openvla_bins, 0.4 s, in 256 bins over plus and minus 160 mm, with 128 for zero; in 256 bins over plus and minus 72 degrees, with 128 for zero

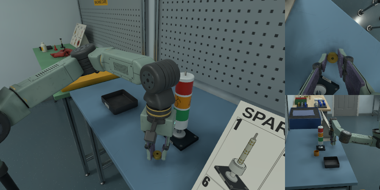R 45 171 489, 2 87 49, -94 -14 31, 26. Base. Camera 429, -2 -87 -49

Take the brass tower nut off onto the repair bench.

128 139 134 128 128 128 42 128 128 128
